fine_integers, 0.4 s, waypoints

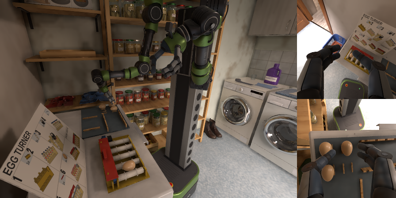R 384 -343 942, -34 30 -89, 29 94 20, 54, tips 0 -36 145, 12 35 147, -12 34 147. L 531 300 1300, 69 12 -71, 18 -98 0, 29, tips 0 24 146, 12 -23 146, -12 -23 147. Base. Camera 879 626 1388, -63 -68 -37, -74 67 2
38422,-34278,94186,-3462,-27015,-3662,5367,0,-3598,14535,1151,3510,14671,-1152,3447,14656,53061,30014,129982,-28359,-2506,-11628,2941,0,2366,14570,1152,-2280,14648,-1152,-2289,14657,0,0,0

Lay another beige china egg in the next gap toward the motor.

38556,-33685,94431,-1056,-26906,-2320,6294,0,-4098,14535,1152,3910,14671,-1152,3947,14656,53059,30055,129976,-28436,-2392,-11670,2958,0,2343,14576,1151,-2289,14643,-1151,-2236,14648,28,-26,3
